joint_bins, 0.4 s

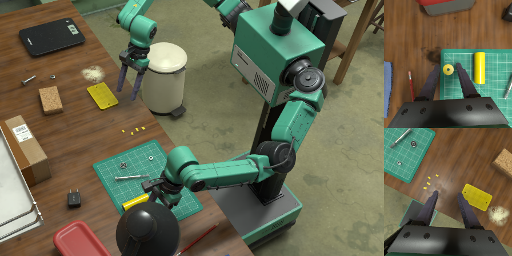R joints -38 133 31 100 -63 49 9, 506 -172 102, 36 15 -92, 38 -92 0, 49. L joints 60 31 -30 59 -142 84 12, 645 258 36, 42 5 -91, 10 -99 0, 42. Torso joints 726. Camera 991 853 1236, -40 -53 -75, -85 52 9

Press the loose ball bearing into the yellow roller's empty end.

128 128 128 128 128 128 128 156 122 129 127 129 128 123 129 134 128
